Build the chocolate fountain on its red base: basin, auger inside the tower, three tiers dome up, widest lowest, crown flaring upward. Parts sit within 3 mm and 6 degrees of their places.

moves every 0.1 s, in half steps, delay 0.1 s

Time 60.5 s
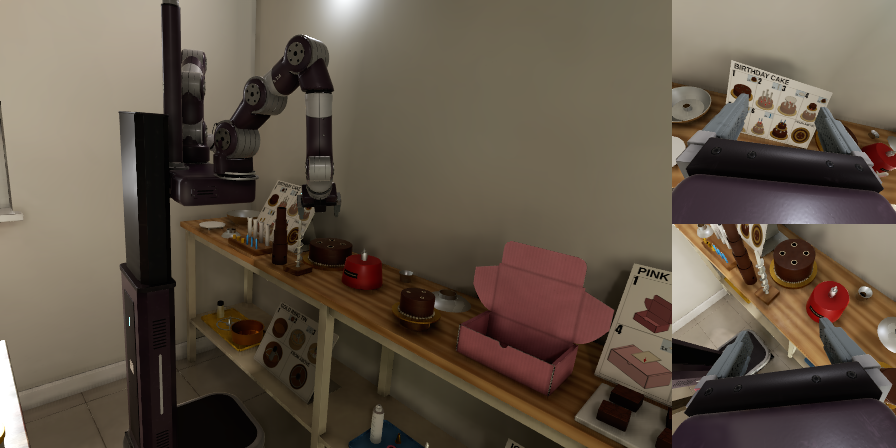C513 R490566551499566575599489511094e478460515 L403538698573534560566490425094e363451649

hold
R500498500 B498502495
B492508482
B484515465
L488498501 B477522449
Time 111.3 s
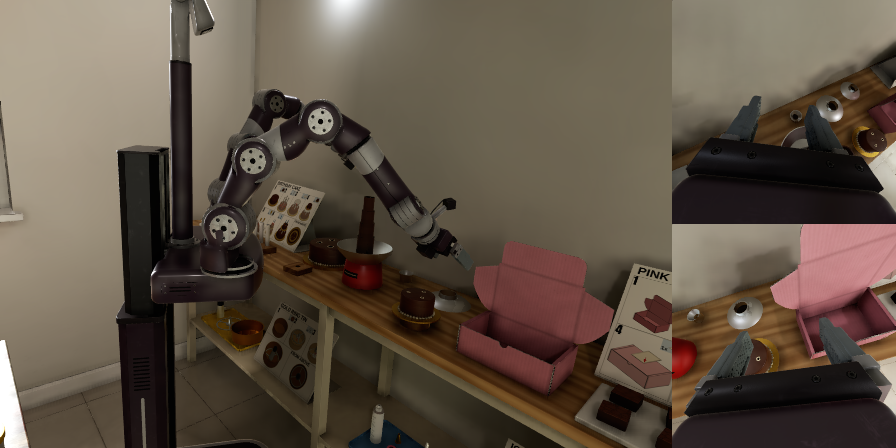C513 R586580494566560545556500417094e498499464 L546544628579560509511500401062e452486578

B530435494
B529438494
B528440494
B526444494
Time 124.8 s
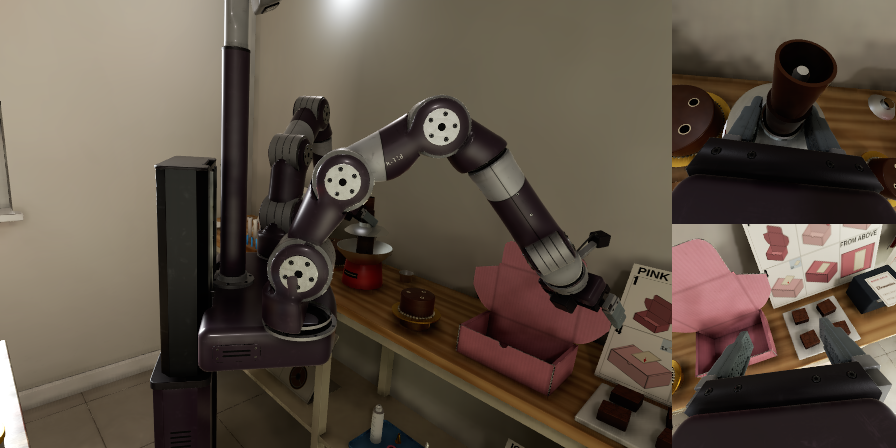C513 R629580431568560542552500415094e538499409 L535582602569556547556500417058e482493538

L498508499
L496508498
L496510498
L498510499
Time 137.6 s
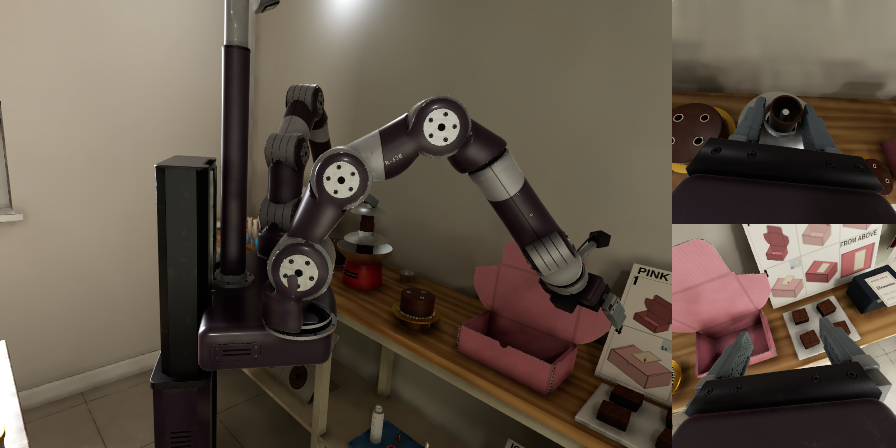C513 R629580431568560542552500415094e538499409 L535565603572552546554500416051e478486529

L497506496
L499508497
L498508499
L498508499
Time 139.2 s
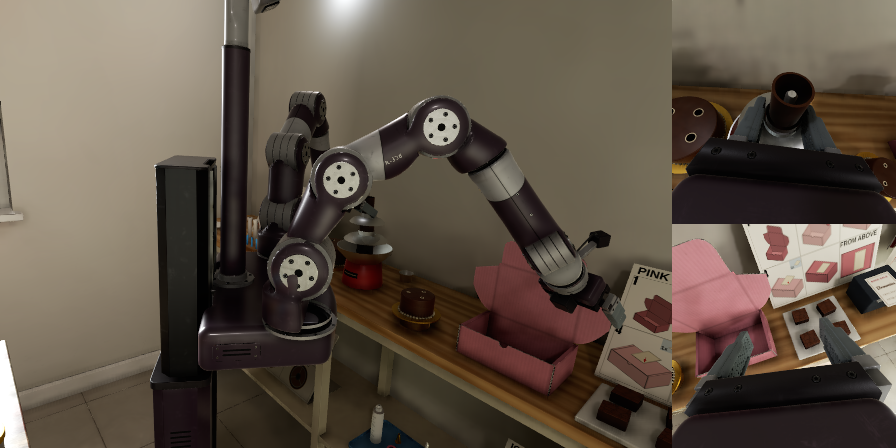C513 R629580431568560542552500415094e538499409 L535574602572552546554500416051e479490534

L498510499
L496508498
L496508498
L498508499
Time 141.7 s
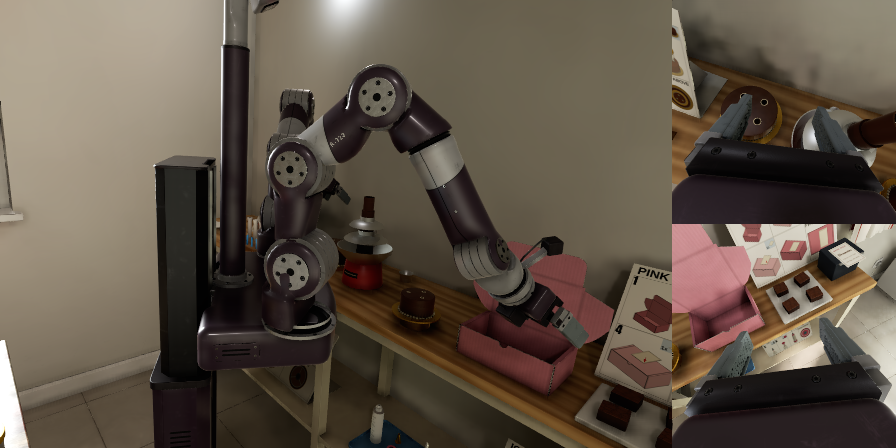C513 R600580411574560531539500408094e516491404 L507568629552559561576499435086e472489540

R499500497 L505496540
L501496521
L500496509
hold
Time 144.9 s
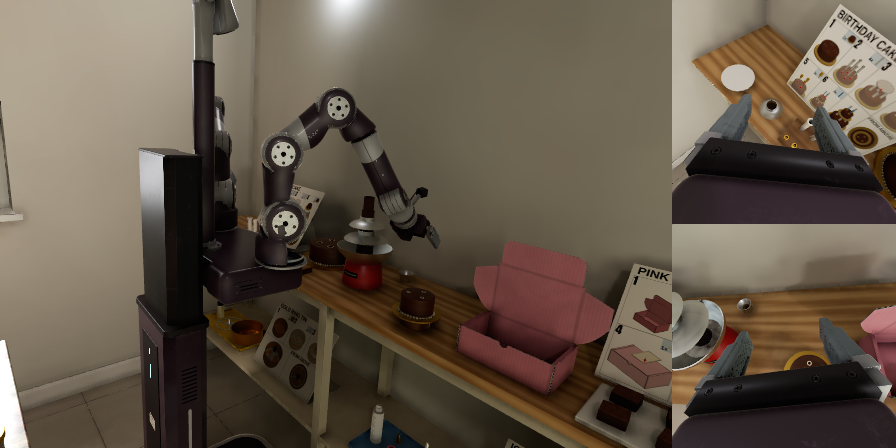C513 R566580548549560563579500439094e497491501 L373568700514560579599500483086e388492603

hold
hold
hold
hold
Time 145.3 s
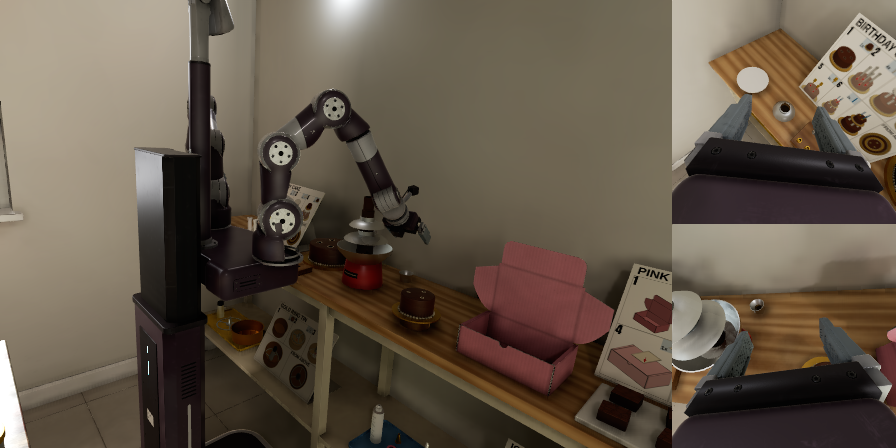C513 R565580551548560564580500440094e496491503 L369567700512560579599500485086e386492603

hold
hold
hold
hold
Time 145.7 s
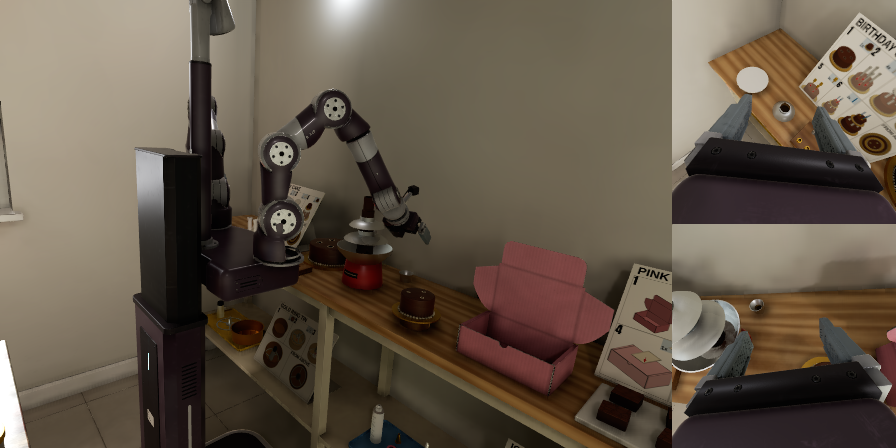C513 R564580552548560564580500440094e495491503 L369568701512560579599500485086e386493604

L505524509502504501494
L507556523503508499500
L507584537503514499500
L508596542504518500500
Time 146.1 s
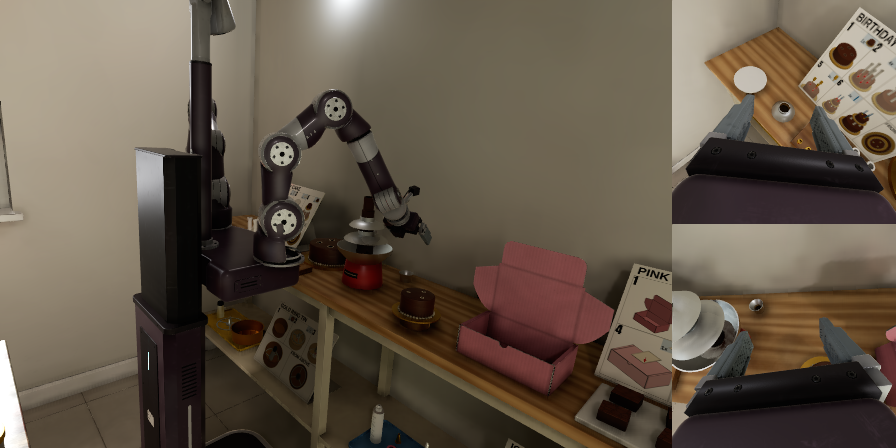C513 R564580552548560564580500440094e496491503 L370575704515559579598500481080e383499611

L510600543507520499500
L513598542507522499500
L514598540507522499500
L512598539507522499500
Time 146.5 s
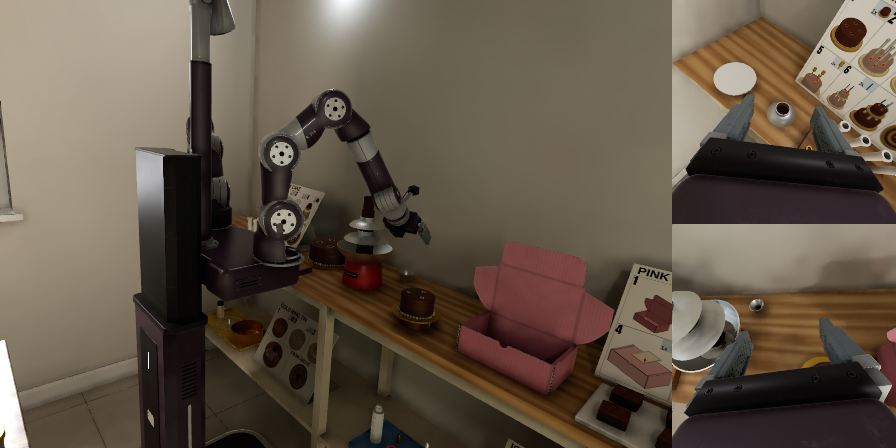C513 R564580552548560564580500441094e496491503 L372596714528556578594500467080e376518624

L512596539505520498500
L515588538505516498500
L515562529
L511540519503502499500
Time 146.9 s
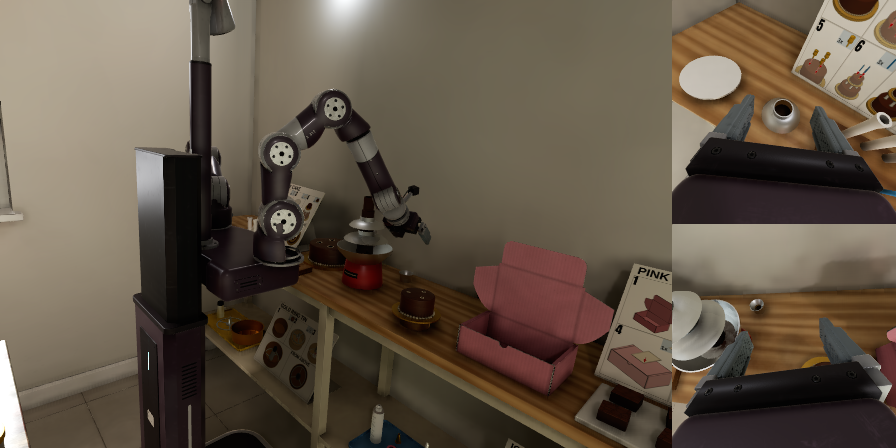C513 R564580552548560564580500441094e496491503 L375616722539554575589500454080e373538633

L505518512
L502508505502500501500
L500502500
hold
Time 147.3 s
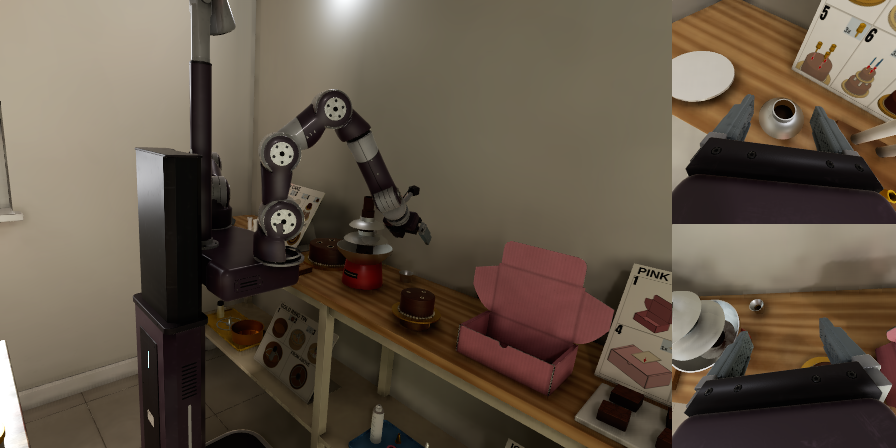C513 R564580552548560564580500440094e496491503 L376620725539553575589500454080e373542634

L501498498
hold
L503500499
L512518508
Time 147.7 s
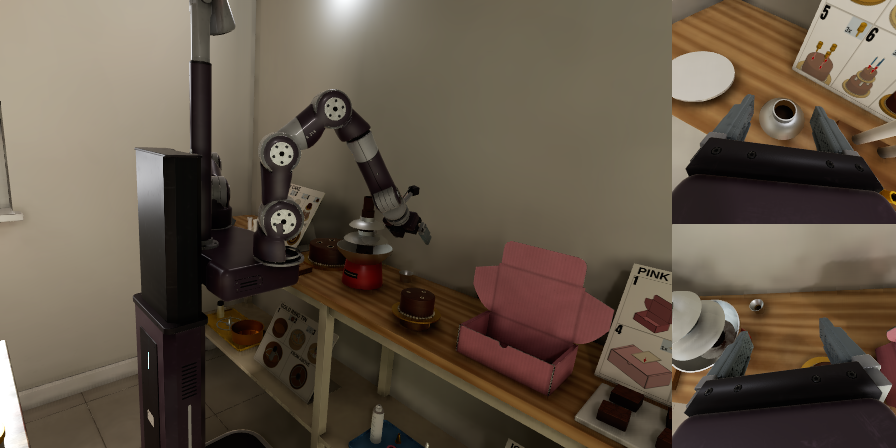C513 R564580552548560564580500440094e496491503 L377620725539553575589500454080e374542634

L520536519
L524546525
L521542526501500498500
L514528518
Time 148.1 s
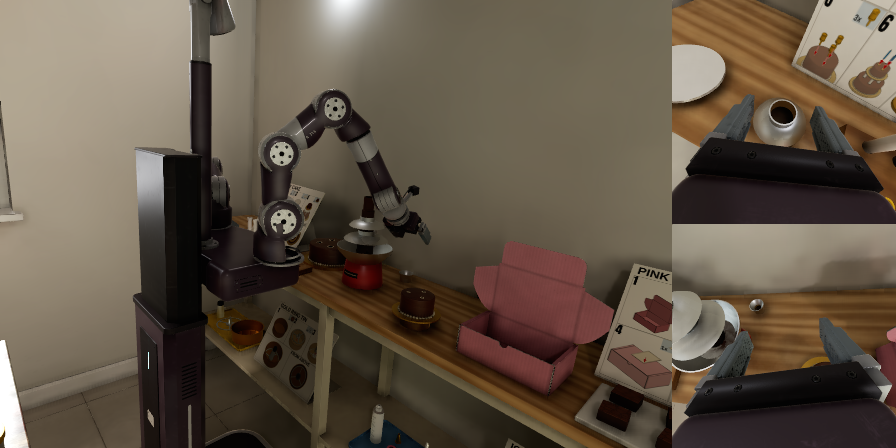C513 R564580552548560564580500440094e496491503 L381629730539553575589500454080e376553637

L507514508
L504504502
L501500498
hold
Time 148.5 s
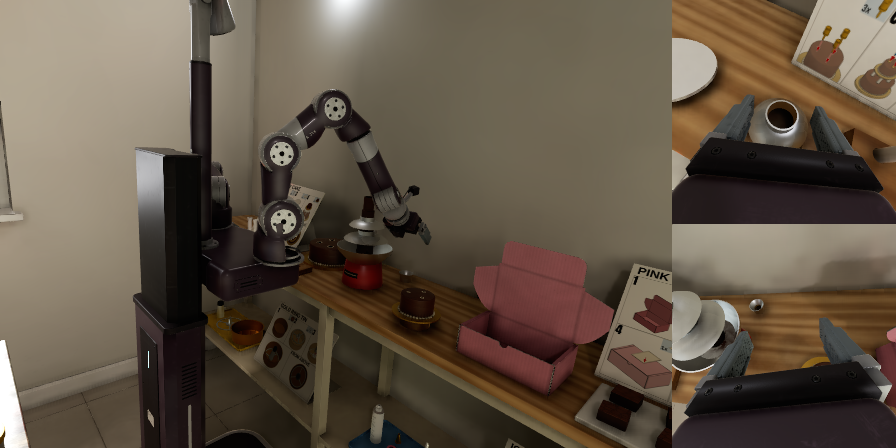C513 R564580552548560564580500440094e496491503 L382631731539553575589500454080e377556638

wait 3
L499496497
hold
hold
L499496497500500500460
L499496497500500500460
L501496498500500500460
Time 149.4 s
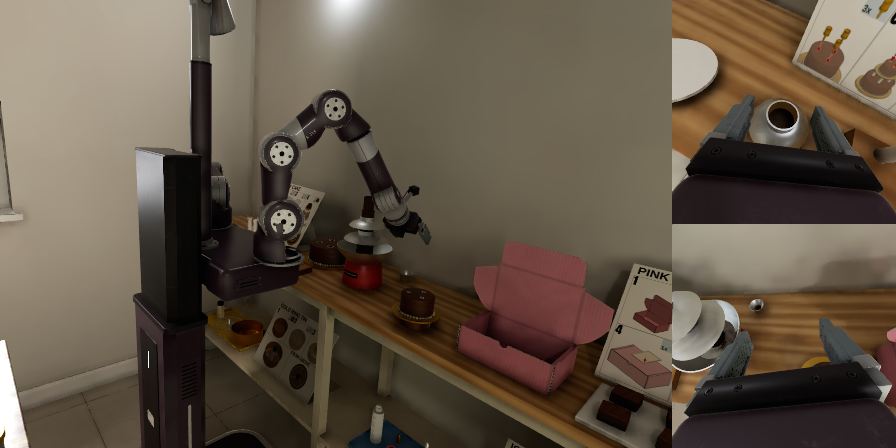C513 R564580552548560564580500440094e496491503 L382631731539553575589500454056e377556638

L501496498500500500460
L501496498500500500490
L499496497500500500490
L499496497502500501490
hold
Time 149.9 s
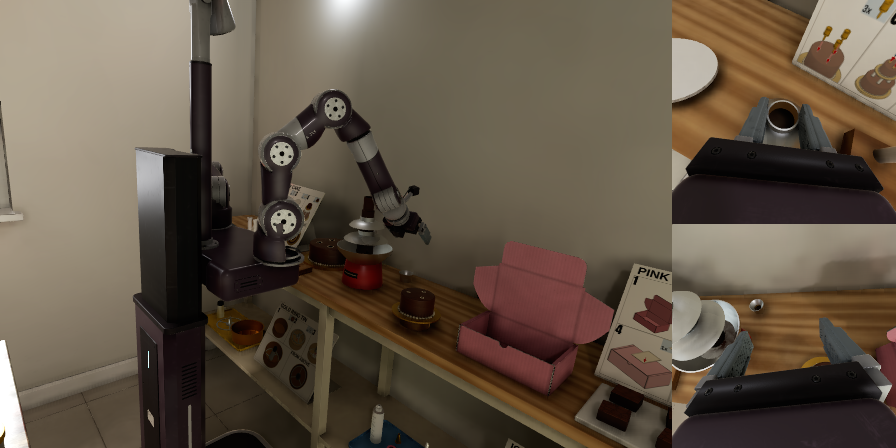C513 R564580552548560564580500440094e496491503 L382631731539553575589500454043e377556638

L501496498500500500500
hold
hold
hold
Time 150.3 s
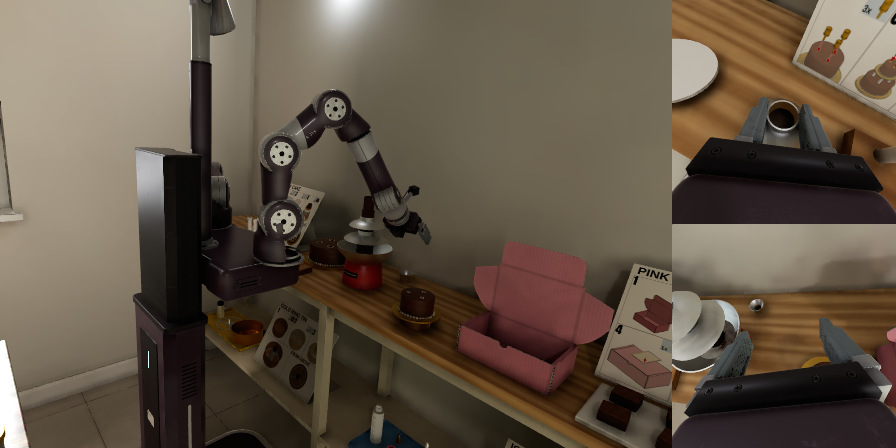C513 R564580552548560564580500440094e496491503 L382631731539553575589500454043e377556638

hold
L494468504
L489438514
L476420535500498500500
L473420547500496500500
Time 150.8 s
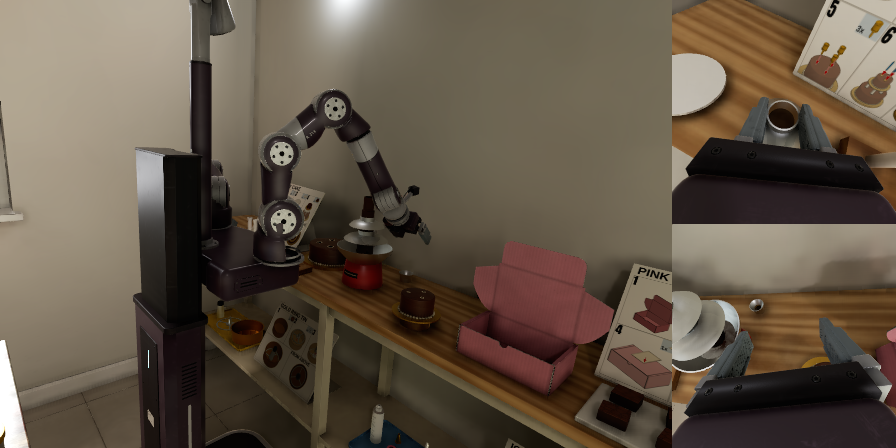C513 R564580552548560564580500440094e496491503 L379621735539553575589500454043e376551638

L495416533500494500500
L530414503
L560418473502500501500
L578428454500504500500
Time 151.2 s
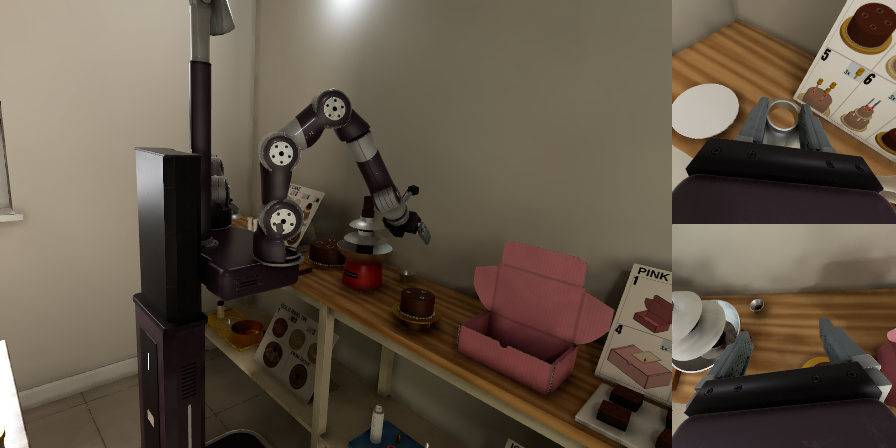C513 R564580552548560564580500440094e496491503 L381607739536553577590500457043e378543638

L583438443500508500500
L585446439498510499500
L588448438498512499500
L588450438500514500500
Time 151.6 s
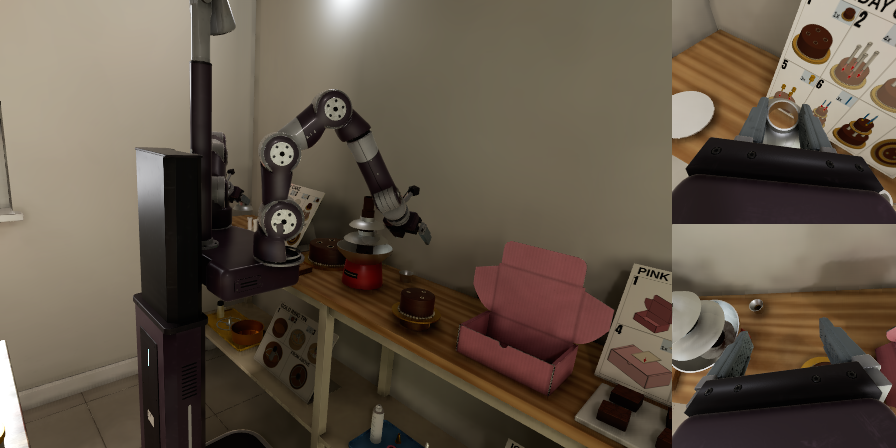C513 R564580552548560564580500440094e496491503 L400593726540553575588500453043e389519630

L586450437500516500500
L588450434498516499500
L589450432498516499500
L588454434500518500500
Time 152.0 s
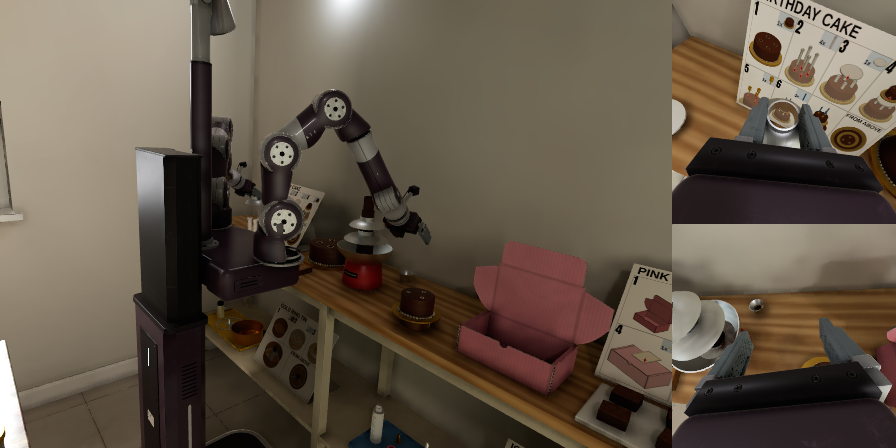C513 R564580552548560564580500440094e496491503 L418583713547553571583500444043e397506621

L588454434500520500500
L589454432498520499500
L589454432498522499500
L589456432500524500500
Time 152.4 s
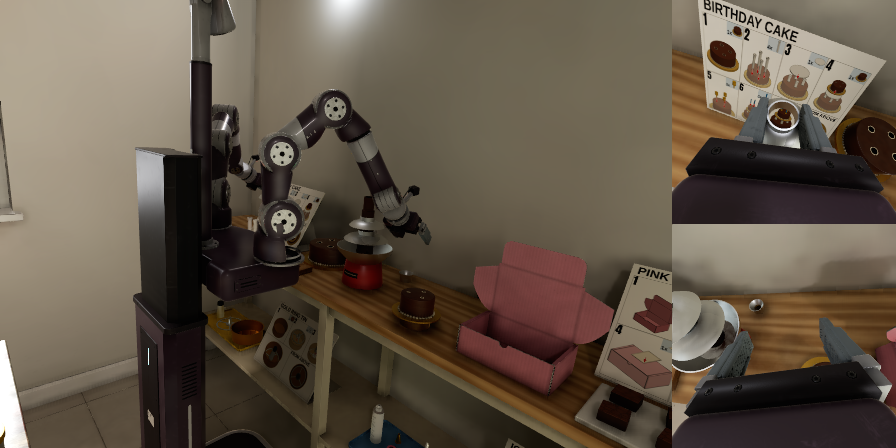C513 R564580552548560564580500440094e496491503 L435573699556553564575500434043e403497610

Re498500499 L588456429500526500500e526462461
L588456429500526500500
L588456429498526499500
L588458429499528497500
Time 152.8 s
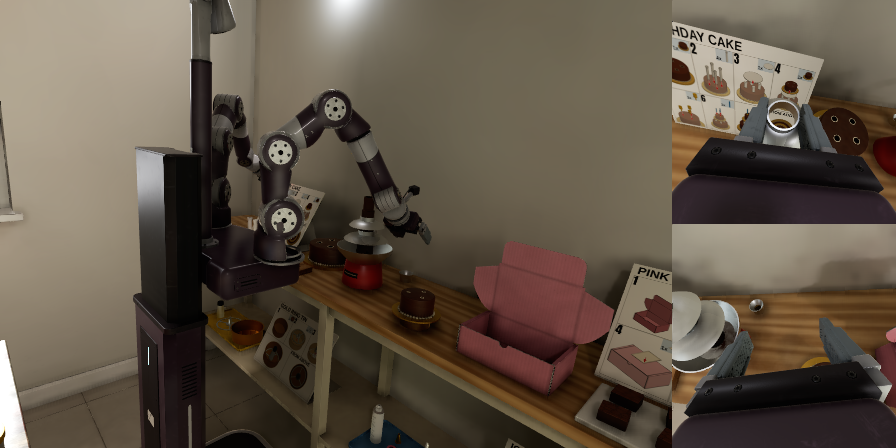C513 R564580552548560564580500440094e495491503 L453565685566553553563500422043e408490601

L587458427501530498500
L588458425500530500500
L586460424500530500500
L586462424498530499500
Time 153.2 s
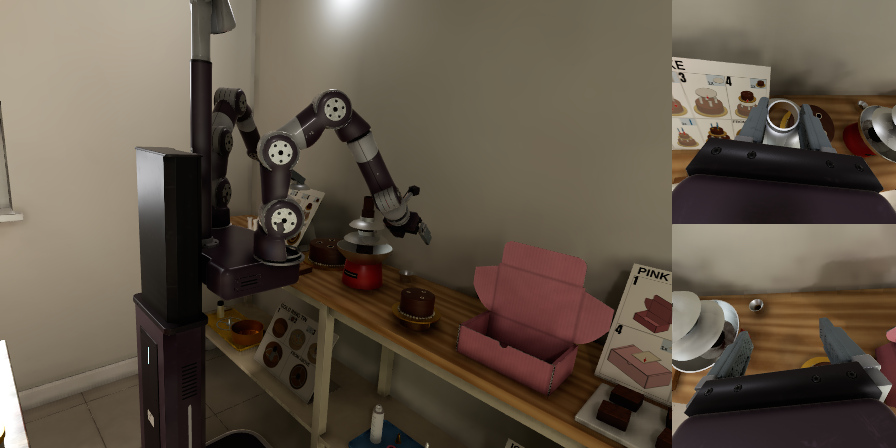C513 R564580552548560564580500440094e495491503 L471556670575553539546501411043e412486593

L586462424498530499500
L584464423500528500500
L584466423501528498500
L584466419499528497500
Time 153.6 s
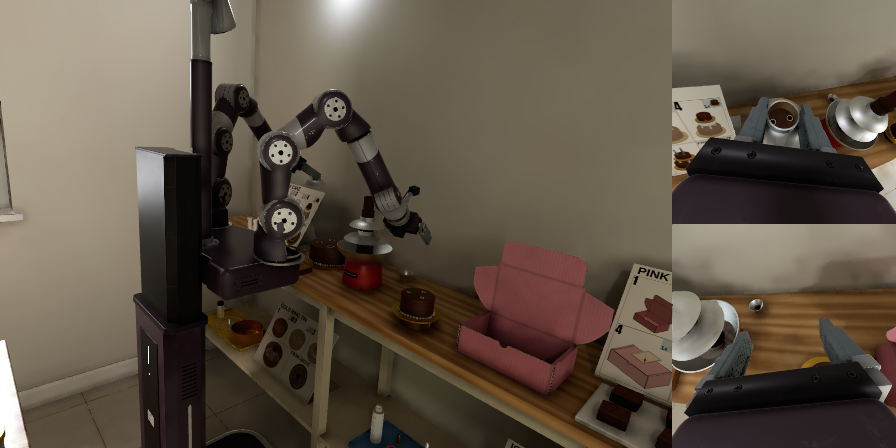C513 R564580552548560564580500440094e495491503 L488549654581553524528501404043e415483587

L582468418498528499500
L581472417500528500500
L581476417501526498500
L579480416499524497500
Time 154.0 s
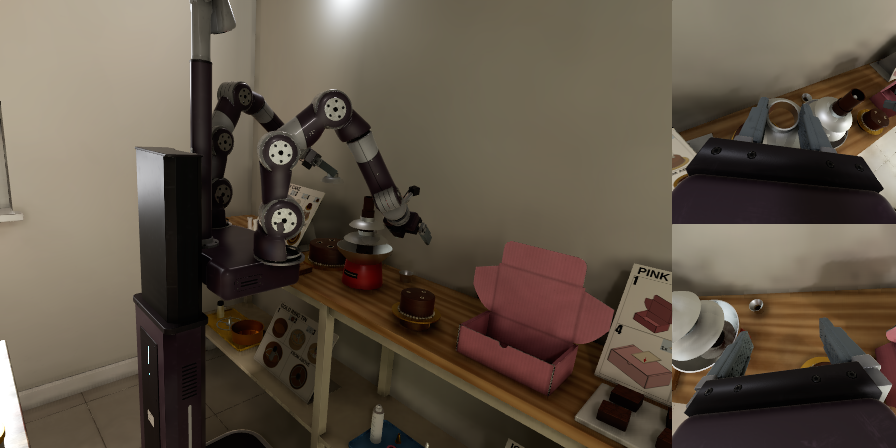C513 R564580552548560564580500440094e495491503 L505543638584553509510501400043e419482583

L577488411498522499500
L575494410500522500500
L571502408501520498500
L569508409499518497500
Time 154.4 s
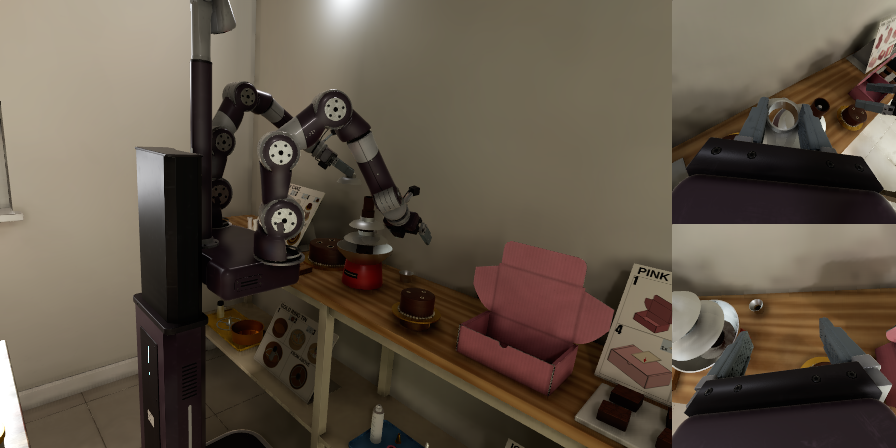C513 R564580552548560564580500440094e495491503 L521543619584553496495500400043e424483581

L565512412498514499500
L560514418498512499500
L543516439499508497500
L526518459501506498500
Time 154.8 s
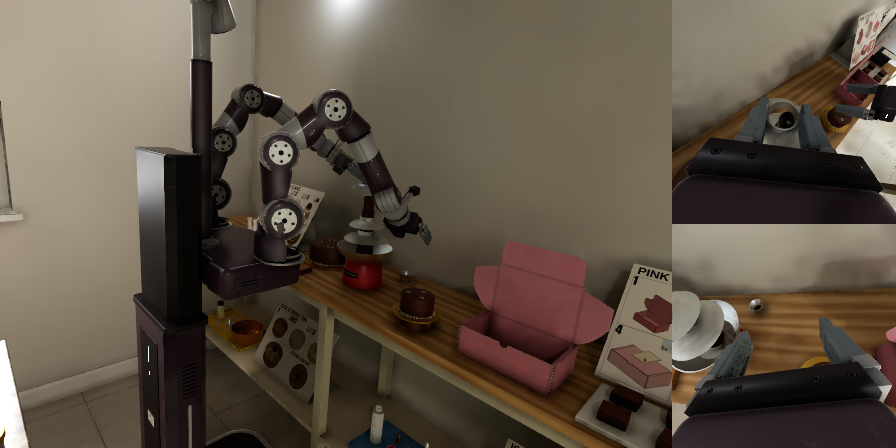C513 R565580552548560564580500440094e495491503 L533546603584553489487500401043e430485579

L512512479
L504508491
hold
hold
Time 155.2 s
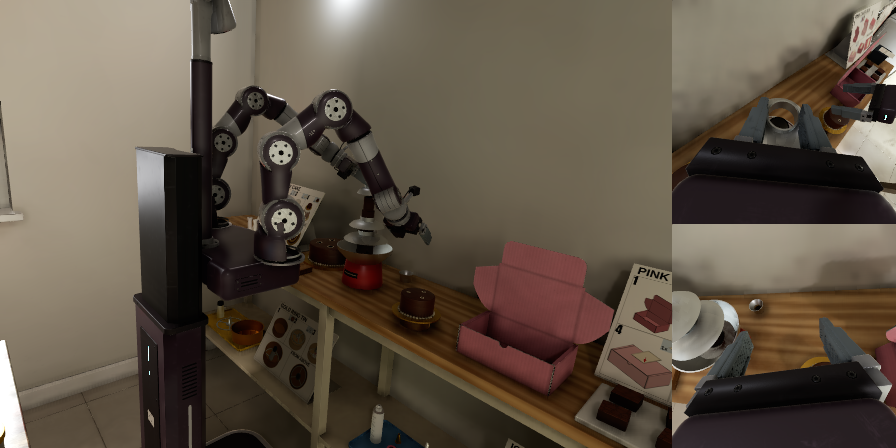C513 R564580552548560564580500440094e495491503 L535548601584553488486500401043e432485579

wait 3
L496498500
hold
L496500500
hold
hold
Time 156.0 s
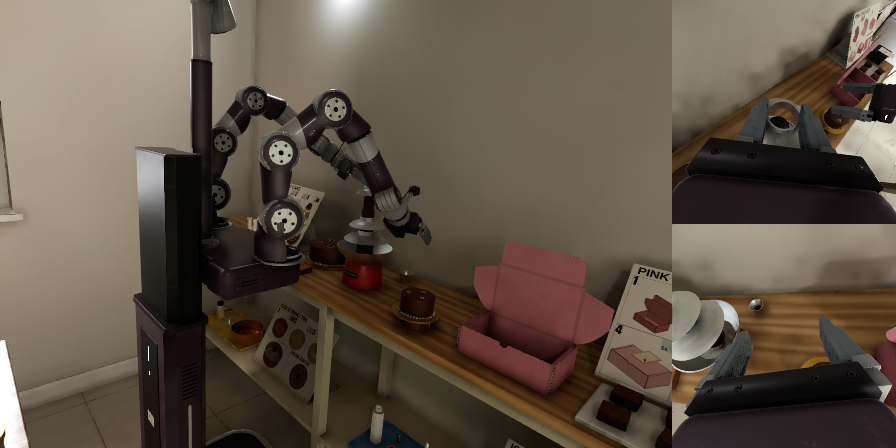C513 R564580552548560564580500440094e495491503 L535548601584553488486500401043e432485579

hold
L497502501
L495506502
L495508502
L495510502
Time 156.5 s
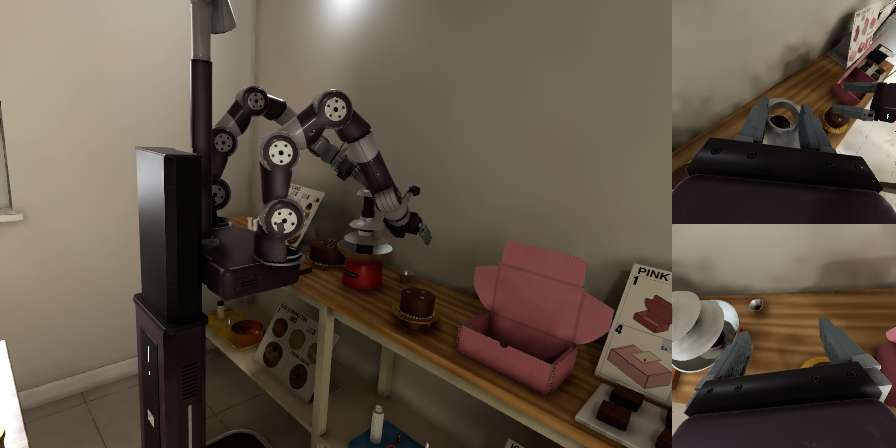C513 R565580552548560564580500440094e495491503 L535549601584553488486500401043e432486580

L496510500
L496510500
L498510499
L498510499
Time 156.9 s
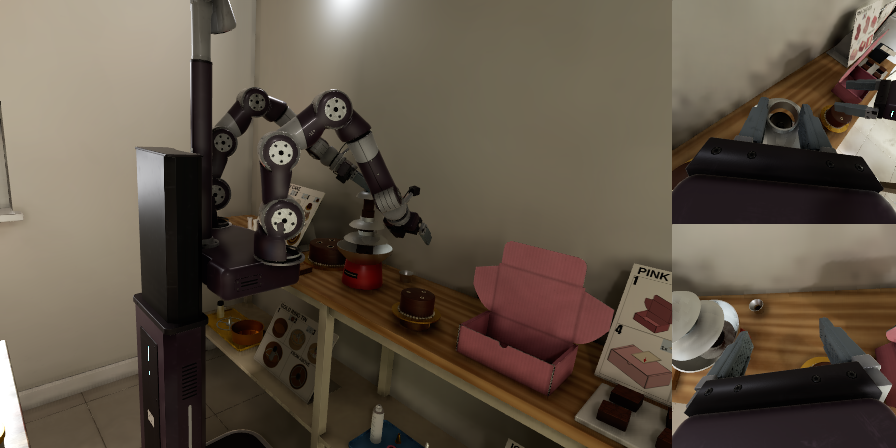C513 R564580552548560564580500440094e495491503 L534551601584553488486500401043e433486580

L498510499
L496510500
L496508500
L496508498
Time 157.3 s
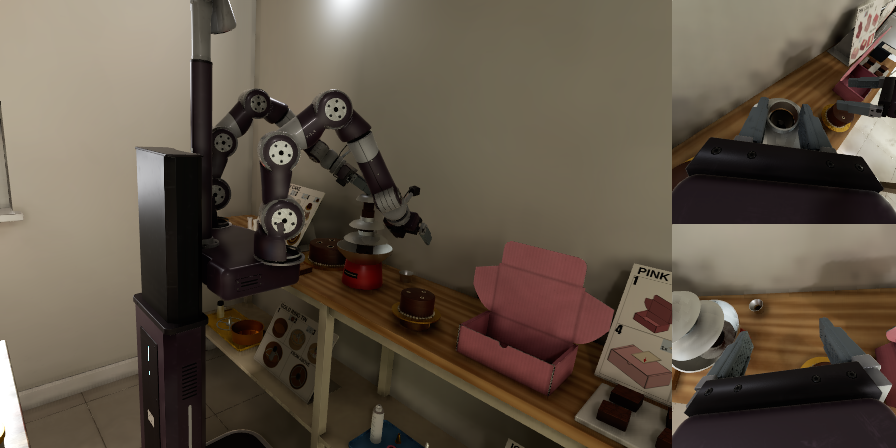C513 R565580552548560564580500440094e495491503 L534554601584553488486500401043e434487581

L498510499
L498510499
L497510501
L496510500
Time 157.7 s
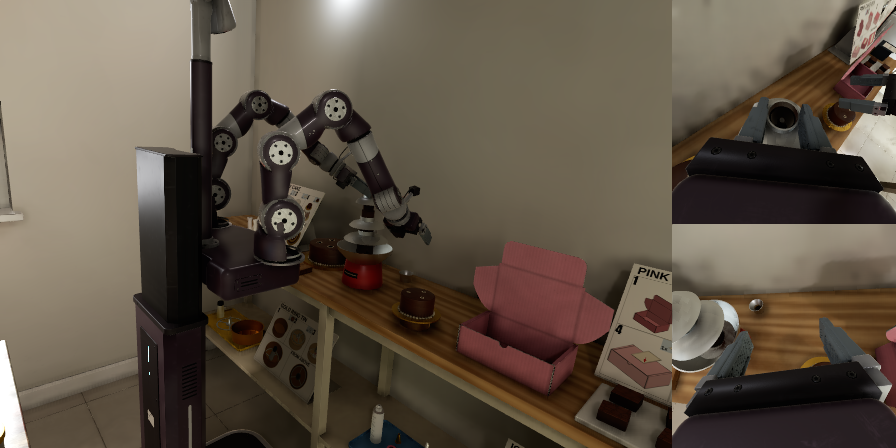C513 R565580552548560564580500440094e495491503 L535557601584553488486500401043e435488581

L496510498
L498510499
L498508499
L497508501
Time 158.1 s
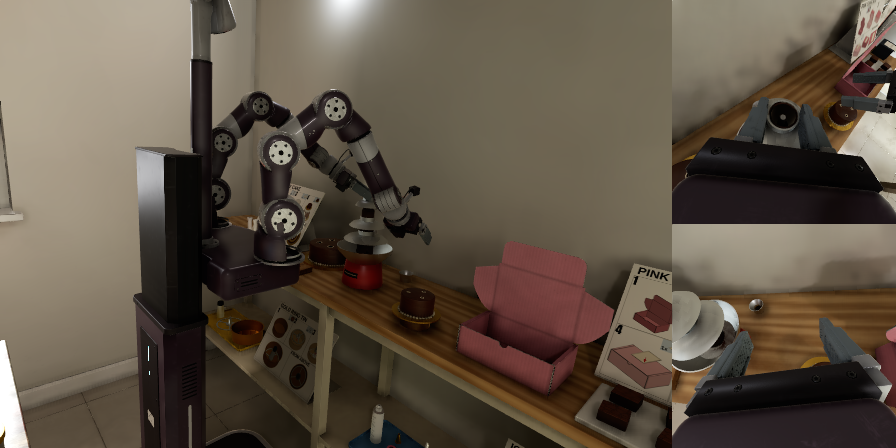C513 R564580552548560564580500440094e495491503 L534559601584553488486500401043e435489582

L496510500
L496510498
L498510499
L498510499
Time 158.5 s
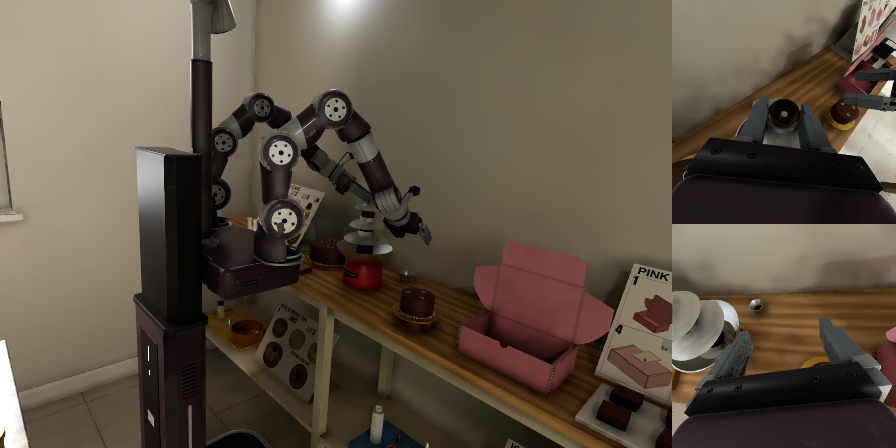C513 R564580552548560564580500440094e495491503 L534562601584553488486500401043e436490582

L496510500
L496508500
L498508499
L498510499
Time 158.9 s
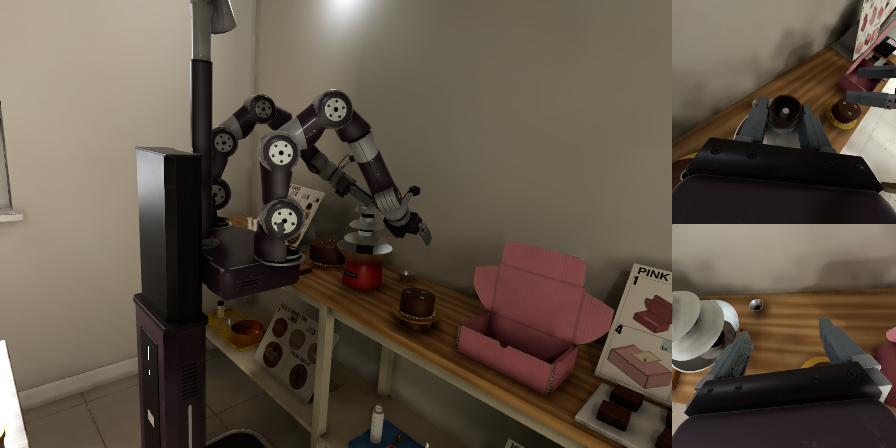C513 R564580552548560564580500440094e495491503 L534564601584553488486500401043e437491583

L498510499
L496506500
hold
hold
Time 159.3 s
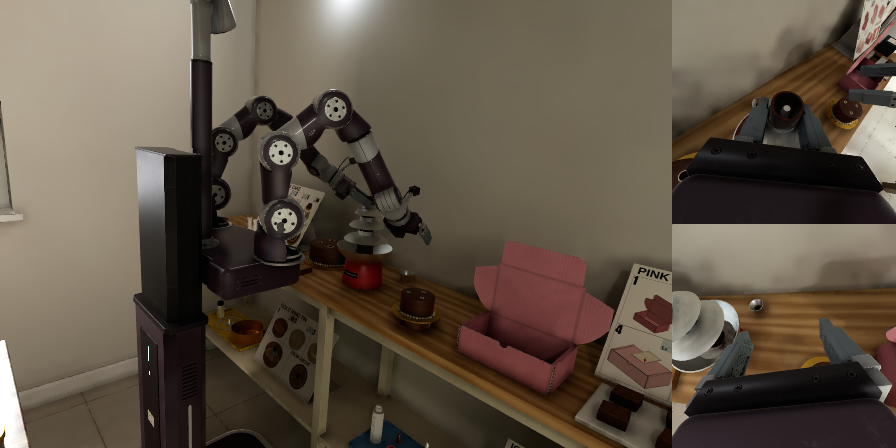C513 R564580552548560564580500440094e495491503 L534566601584553488486500401043e438492583

L498502499500500500537
hold
hold
hold
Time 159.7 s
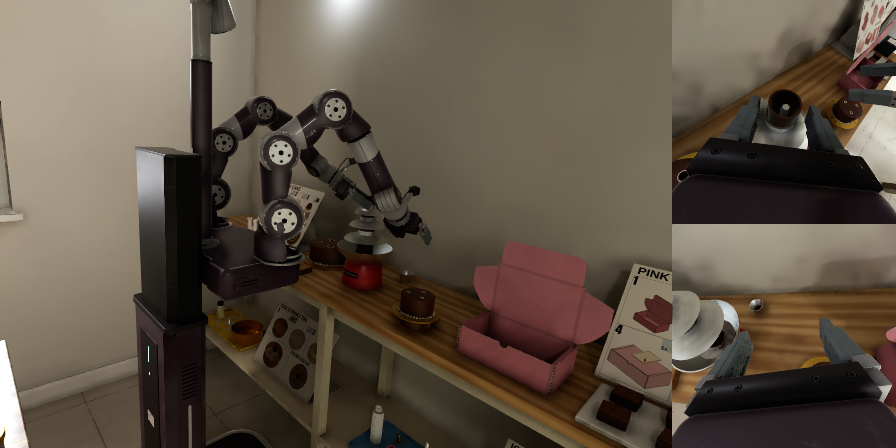C513 R564580552548560564580500440094e495491503 L534566601584553488486500401080e438492583

hold
hold
R507514523500494500500 L470482501
R516532550500486500500 L443470508
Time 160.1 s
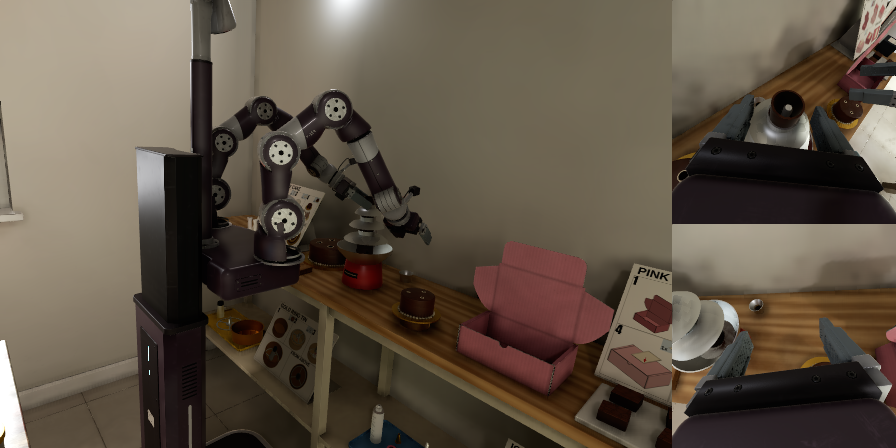C513 R565581552547560564581500441094e497492504 L534566601584553488486500401080e436491583

R527548569501478498500 L424470523500494500500
R537558574501474498500 L415480541501490503500
R546562574503470499500 L412496557500482504500
R550564571503470499500 L416508568499476506500
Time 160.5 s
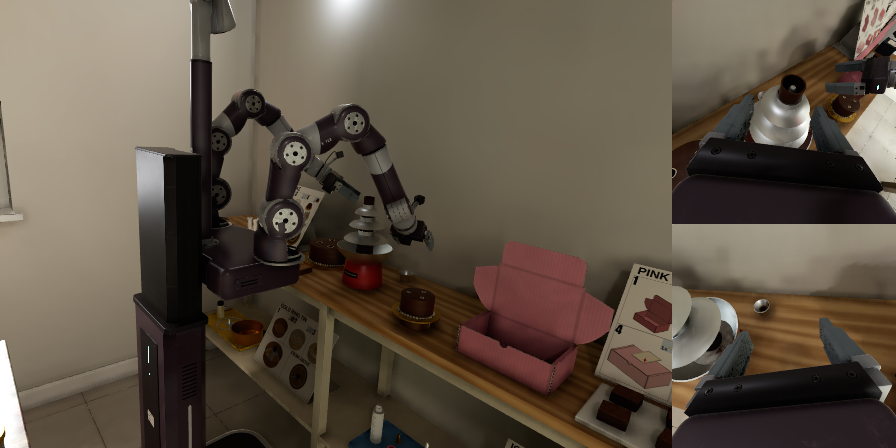C513 R572592566536560571589500455094e514503512 L518561608585553493491500400080e425486580

R553564568504470497500 L421516575499470506500
R553562568504470497500 L423518576499468506500
R548562570504470497500 L432518571499468506500
R537560574503468499500 L440518564499470506500
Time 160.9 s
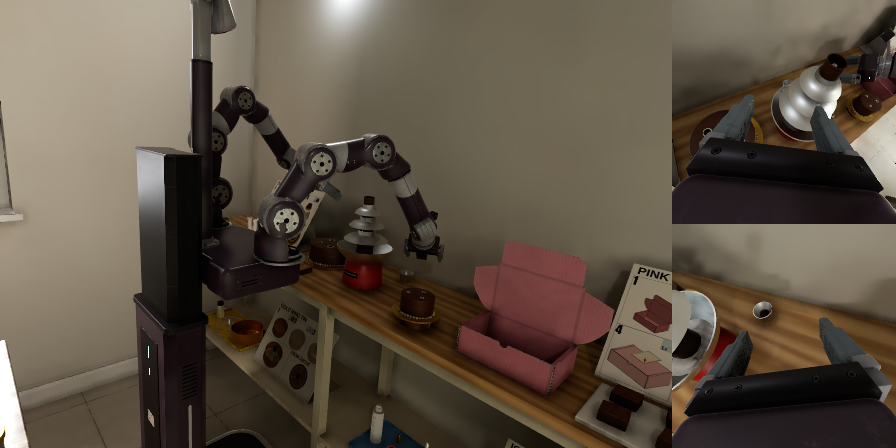C513 R582604579521559578596501473094e527517517 L505564621583555507509499400080e420486580

R509552578503466499500 L440520569499470506500
R478542581502464496500 L434522577499470506500
R449528577502468496500 L436524582499474506500
R433518570503472499500 L444526578500480504500
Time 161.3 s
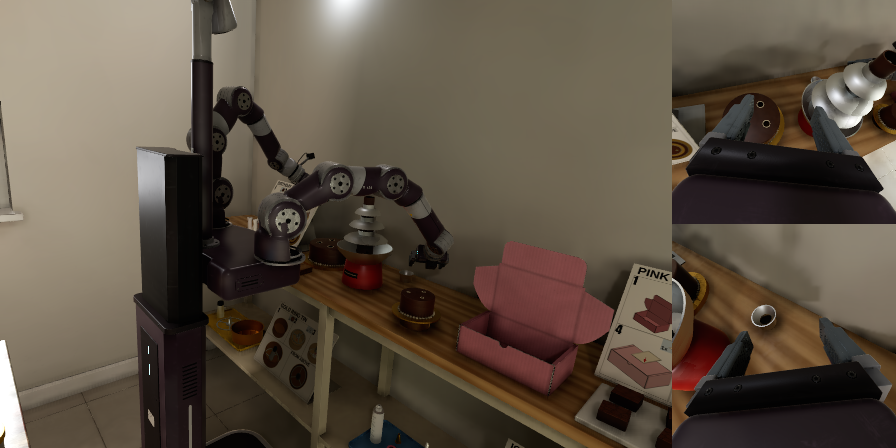C513 R584616597499558581600500501094e536538528 L491568638577559525532499405080e417487584

R446516552503482499500 L468524556501488503500
R468518533 L491520533
R487514518 L501512516502496501500
R495508506 L502506505
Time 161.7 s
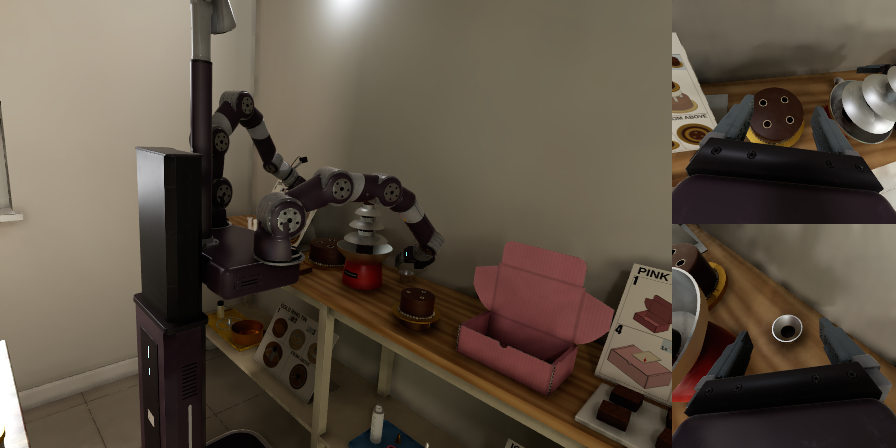C513 R575620607491557581599500511094e535542533 L486573648574560530538500407080e418489589

hold
L498498499500500500500
hold
hold
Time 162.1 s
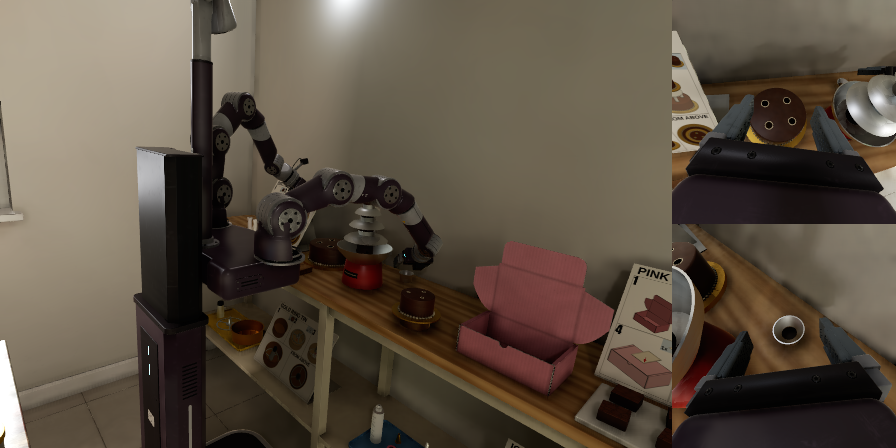C513 R575621608491557581599500511094e535543534 L487574649573560531539500408080e419490589

hold
hold
R497496501
L499498497
hold
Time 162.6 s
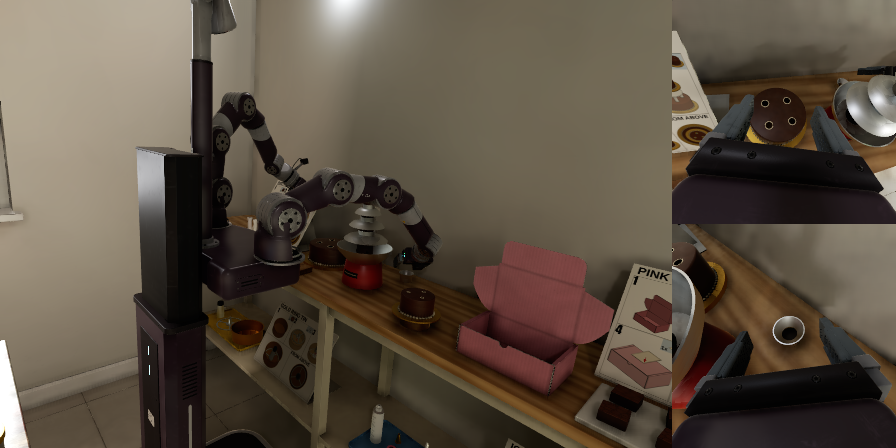C513 R575621608491557581599500511094e535543534 L487574649573560531539500408080e419490589

hold
hold
R497518514
R499538530
R498548537
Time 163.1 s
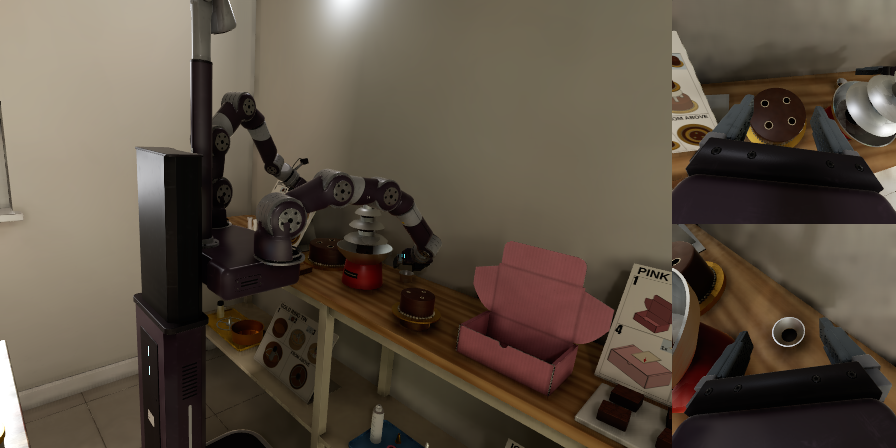C513 R575625611490557581599500512094e535548536 L487574649573560531539500408080e419490589

R498542532
R498530523
R498516513
R498506504
